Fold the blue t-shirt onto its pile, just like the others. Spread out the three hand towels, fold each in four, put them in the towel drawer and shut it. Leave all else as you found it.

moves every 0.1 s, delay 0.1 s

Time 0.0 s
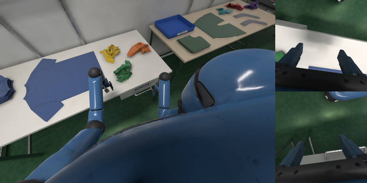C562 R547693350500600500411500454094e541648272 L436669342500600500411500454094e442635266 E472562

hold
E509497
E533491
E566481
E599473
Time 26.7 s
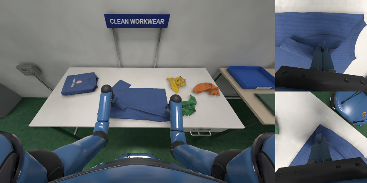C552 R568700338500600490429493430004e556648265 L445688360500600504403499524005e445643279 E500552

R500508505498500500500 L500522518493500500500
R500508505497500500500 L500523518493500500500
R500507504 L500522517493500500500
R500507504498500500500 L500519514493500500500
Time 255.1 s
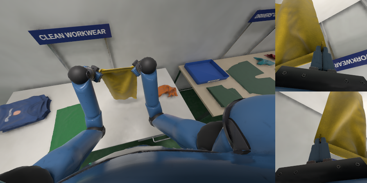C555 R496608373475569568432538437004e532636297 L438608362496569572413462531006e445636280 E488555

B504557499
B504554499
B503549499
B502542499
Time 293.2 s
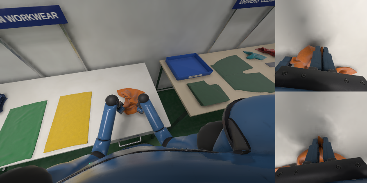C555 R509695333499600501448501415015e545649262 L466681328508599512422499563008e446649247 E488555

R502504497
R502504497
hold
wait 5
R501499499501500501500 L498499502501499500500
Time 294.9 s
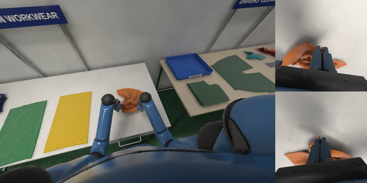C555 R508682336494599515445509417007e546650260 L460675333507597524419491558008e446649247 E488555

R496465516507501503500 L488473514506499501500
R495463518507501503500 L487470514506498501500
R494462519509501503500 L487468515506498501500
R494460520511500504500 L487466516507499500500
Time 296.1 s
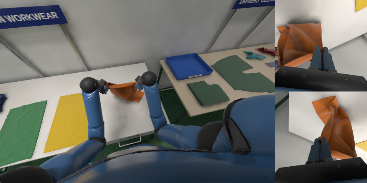C555 R501631362479582554438532428007e535644283 L444630353502582558416470545008e443643267 E488555

R495467518507501503500 L490469513508498501500
R496471516507501503500 L491471511508499501500
R496474514507501502500 L492474510507499501500
R497478512505500502500 L493479509505498501500
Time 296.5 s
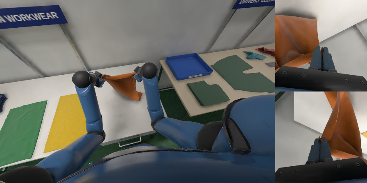C555 R499618369477575562436536432007e531639292 L440618358499575566416464540008e442639275 E488555

R497482510503500501500 L494482507504498501500
R498487507502501501500 L496487505503499500500
R499491504502501501500 L498492503502499500500
R500495502 L499496502
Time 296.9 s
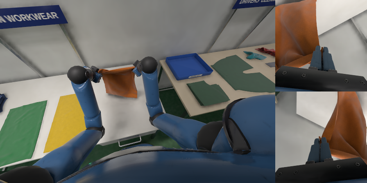C555 R498609374476570567434539435007e529636297 L437609362497570571415461535008e441636279 E488555

hold
R500500500
R500500500
hold
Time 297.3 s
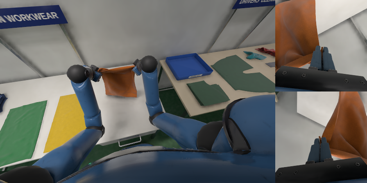C555 R498608375476570568434539436007e529636298 L437608363497569572415460534008e441636280 E488555

L500499499
R500495500e500496500 L500495499e500495501
R501488499e500489500 L500488500e500489501
R501482499e500483500 L500482500e500482501
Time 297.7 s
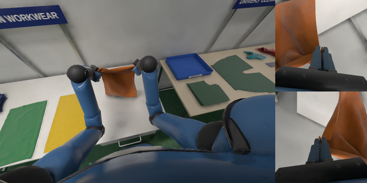C555 R498607375476570568434539436007e529635298 L437608363497569572415460535008e441636280 E488555

R500477499e499479502 L500477499e500479503
R500475500e498477503 L500475499e500477504
R500477500e499478502 L499477499e500478503
R500479500e499480501 L499480500e500480501
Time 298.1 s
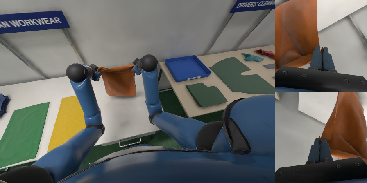C555 R497606375476570568434539436007e528635299 L437606363497569572415460534008e441635282 E488555

R500481500e500481499 L500482500e500481500
R501481500e500481499 L500481499e500481499
R501481499e500481499 L500481499e500481499
R501480499e500481500 L500480499e500480501
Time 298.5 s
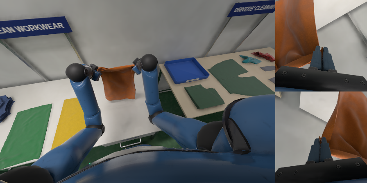C555 R498606375476570568434539436007e528635299 L437606363497570572415460535008e441635282 E488555

R500481500e500481499 L500481500e500481500
R500480500e500480500 L500480500e500480500
R500480500e500480499 L500480500e500480500
R500483500e501482497 L500483499e500482497
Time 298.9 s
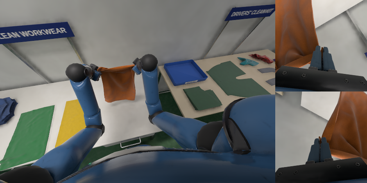C555 R498606375476570568434539436007e528635299 L437606363497570572415460535008e441635282 E488555

R501490499e502487494 L500490499e500487495
hold
hold
hold
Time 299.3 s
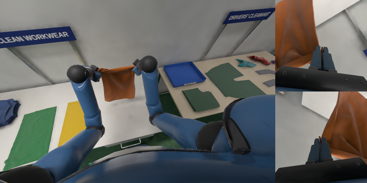C555 R498608375476570568434539436007e529636298 L437608363497570572415460535008e441636280 E488555

hold
hold
R500499500
hold
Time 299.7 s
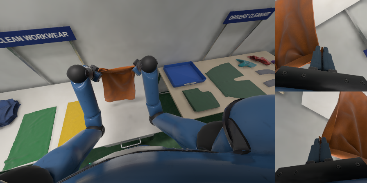C555 R498608375476570568434539436007e529636298 L437608363497570572415460535008e441636280 E488555

hold
hold
hold
hold
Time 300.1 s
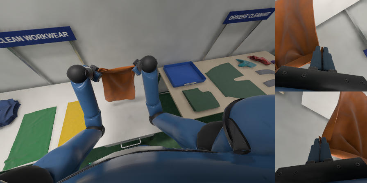C555 R498608375476570568434539436007e529635298 L437608363497569572415460534008e441636280 E488555

hold
hold
hold
hold
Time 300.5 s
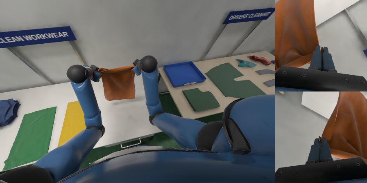C555 R498608375476570568434539436007e529635298 L437608363497569572415460535008e441636280 E488555

hold
R498500504499500499500 L497500504499500500500
R496500510498500499500 L494500510497500500500
R492501519497500499500 L490501519497500500500
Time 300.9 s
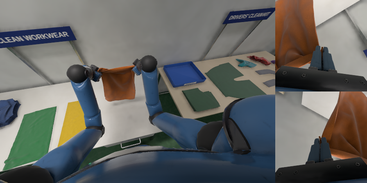C555 R497608376476570567434539436007e528635299 L436608364497570571415460535008e440635281 E488555

R489502527497500499500 L487502527497500500500
R486502534497500499500 L483503533497500500500
R484502538497500499500 L481502537497500500500
R482502541498500499500 L479502540497500500500
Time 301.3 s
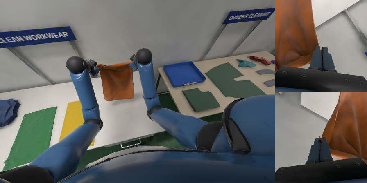C555 R493609387477574564435537434007e525629306 L431609375497574568415462537008e438630288 E488555

R482502542498499499500 L478502541497500500500
R483503541498499499500 L479503540498500500500
R484503539498500499500 L480503538498500500500
R485503534498500499500 L482503534498499500500
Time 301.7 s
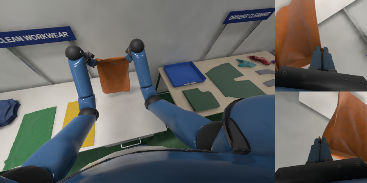C555 R485610405478577560437535431007e522619316 L422610393498577564415465540008e433620298 E488555

R488503529498500499500 L485503529498500500500
R492503520498500499500 L490503520497500500500
R495503512498500499500 L493503511498500500500
R498504504498500500500 L497504503499500500500
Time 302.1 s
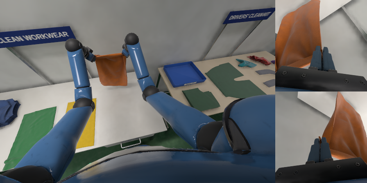C555 R479612418479580557437534430007e519609323 L416612406498580560415467541008e430610305 E488555

R500505499499500500500 L499506499499500500500
R501508496 L501508496
R501510494499500500500 L501510494499500500500
R502512492498499499500 L501512492498500500500
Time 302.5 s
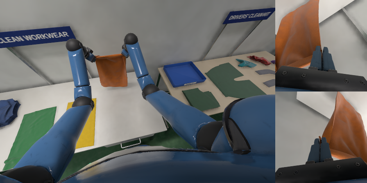C555 R479615419480581555437533429007e518608324 L415615406498581559415468542008e429610306 E488555

R503514489497499498500 L502513489497500500500
R504516484497499499500 L503516484496501500500
R504517479497499499500 L504517479496501500500
R505520474496499498500 L505519475496501501500
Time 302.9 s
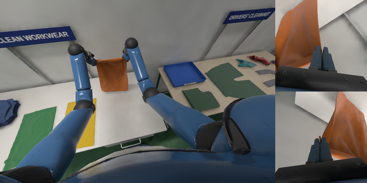C555 R480621414480583552439531427007e519613320 L416621401499584555416470544008e430614302 E488555

R506520472496500498500 L506520472496501501500
R506521471497500498500 L506522470496500500500
R506523470497499498500 L507523470496500500500
R507524470496499499500 L507523470496501500500
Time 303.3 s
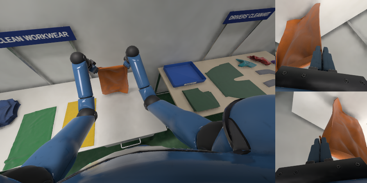C555 R482631402482586547440529425007e521622313 L418631390499587550416472547008e432624295 E488555

R506523471496499499500 L506523471497501500500
R506523471496499498500 L506523471496501500500
R506524471496499498500 L506524471495501500500
R506525470496499498500 L506524470495501500500
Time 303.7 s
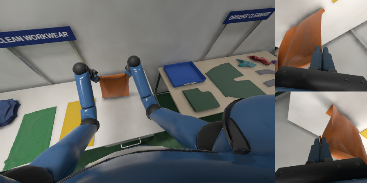C555 R485641389483589542442526423007e524631303 L421641377499589545417474549008e434633284 E488555

R506524471496499498500 L506523471496501500500
R504514482 L504514482
R502504494499500500500 L502505494
hold
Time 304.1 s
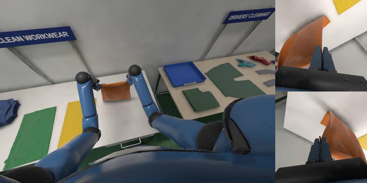C555 R487650378485591538444524421006e528637295 L423650366499591541418476551008e436639275 E488555

L500500501499500500500
hold
hold
hold
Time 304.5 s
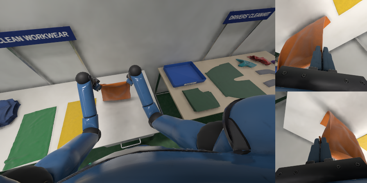C555 R487651378485592537443523421006e528637295 L423650365499592540418477552008e436639275 E488555

L500499499
R500499499
R500499499 L499499499
hold
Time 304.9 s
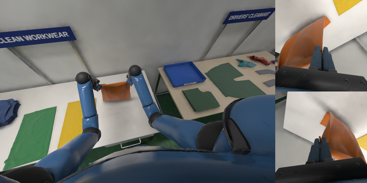C555 R487650378485591537443523421006e528637295 L423650366499592540418477552008e436639275 E488555

L500500500
hold
hold
R501501497 L501501497
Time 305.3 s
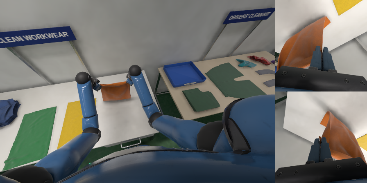C555 R487650378485592537443523421006e528637295 L423650365499592540418477552008e436639275 E488555

R503511485498500499500 L503511485498500499500
R506522472496499498500 L506522472496501499500
R507526466496499498500 L507526466496501500500
R508527465496499499500 L507527464496501500500
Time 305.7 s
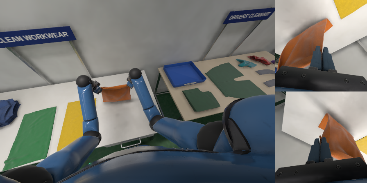C555 R488656371486593534444521420006e530640289 L425656359500593537418479553008e437641269 E488555

R508527465496499499500 L507528465496501500500
R507528466496499498500 L507528466495501500500
R507528467496499498500 L507528467495501500500
R507528468496499498500 L506528468496501500500
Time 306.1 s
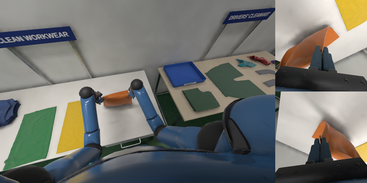C555 R491668357488595529446518418006e535646277 L427668344501595531419482555007e439647255 E488555

R507528468496499498500 L506527468496501500500
R507527468496500499500 L506527468495501500500
R506526470496500499500 L506526470495501500500
R506526472496499498500 L506525471496500500500
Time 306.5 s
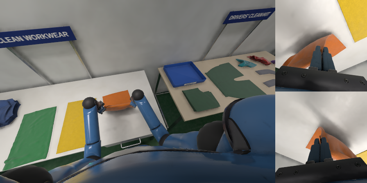C555 R494679344490597524447515416006e542649265 L430679331501597526419485557007e442649240 E488555

R506526473496499498500 L506525473496500500500
R506526473496500498500 L505526473496500500500
R506526474496500498500 L505527473496500500500
R506526474496500499500 L506527473496500501500
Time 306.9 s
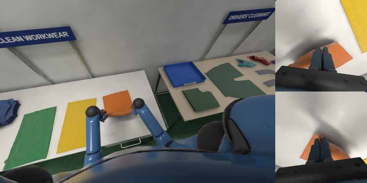C555 R497692330493598518448511415006e547650256 L433692317501598519420489558007e444650229 E488555

R505526473496500499500 L506526474496500501500
R505526474496500498500 L505526474496500500500
R505525476497500498500 L504525475496500500500
R505524477497500498500 L504524477496500500500
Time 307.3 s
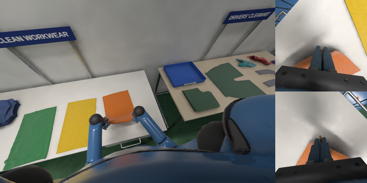C555 R499704318495599512448508415006e552650250 L435704306500599513420492559007e445649219 E488555

R505523478496500498500 L504523479496500500500
R505521481496500499500 L504521481496500500500
R504519484496500499500 L504518484496500501500
R503517486496500498500 L503517485496500501500
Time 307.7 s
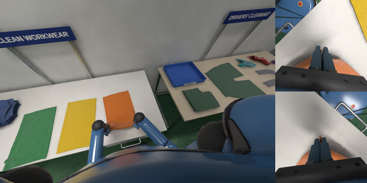C555 R501713310498600507448505415006e556649246 L436713297500600507420495559007e446648213 E488555

R503515488 L502515488497500500500
R502514490498500500500 L502514490
R502513491 L501513492499500499500
R502512493498500500500 L501511493499500499500
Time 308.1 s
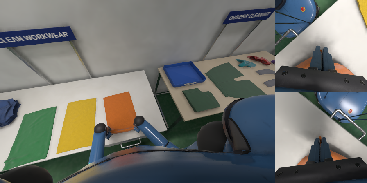C555 R502722303500600503448502414006e557649245 L438721290499600502420498560007e445647211 E488555

R502508495 L501508494498500500500
R501505497499500499500 L501506496
R501504498 L500503498
R500501500499500500500
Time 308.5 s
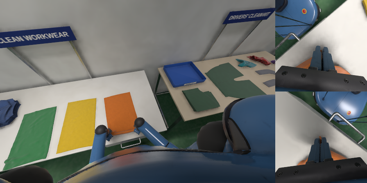C555 R503725301500600501448501414007e558649245 L438725288500600500420500560007e445647211 E488555

hold
hold
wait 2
L500500501
hold
